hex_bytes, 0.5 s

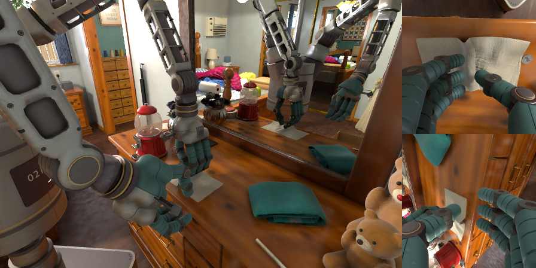R -62 442 489, 43 73 53, -46 69 -56, 33, tips 0 -32 232, 37 29 235, 0 30 235, -37 29 235. L -48 504 753, 3 100 -4, -67 5 74, 18, tips 0 27 232, 37 -20 234, 0 -20 234, -37 -20 234. Camera 562, 0 42 91, 100 1 0

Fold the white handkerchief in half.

70F608A4167C5043E5DA68008107FE8007F37FA8007E27FE8007E87F97C0B8667C66B7F6820DA58008008008007F18038007F28038007EF803
